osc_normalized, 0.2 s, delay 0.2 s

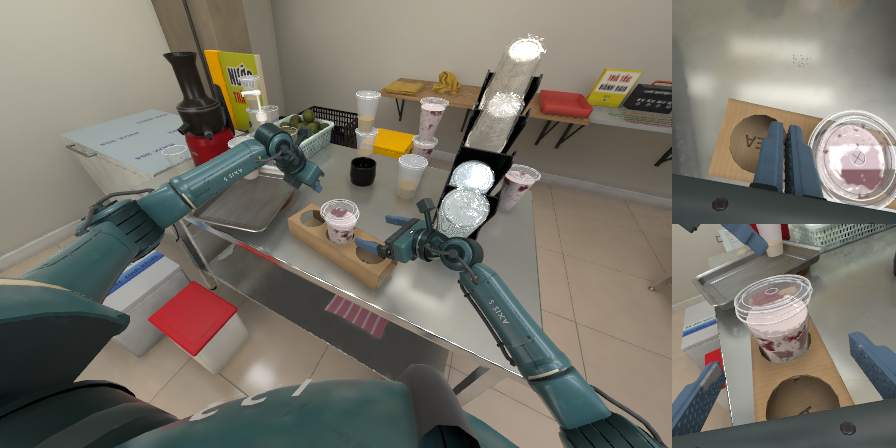R 556 66 157, 44 83 -35, 88 -47 0, 110. L 640 257 195, 53 -20 -83, -38 -93 -1, 4. Base. Head 18 42. Camera 109 26 575, 71 23 -67, 31 -95 0

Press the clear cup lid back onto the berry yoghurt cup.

[0.000, 0.000, 0.000, 0.000, 0.000, 0.000, -1.00, -0.012, -0.028, -0.095, 0.000, 0.000, 0.000, 0.98, 0.000, 0.000, 0.000, 0.000, 0.000]
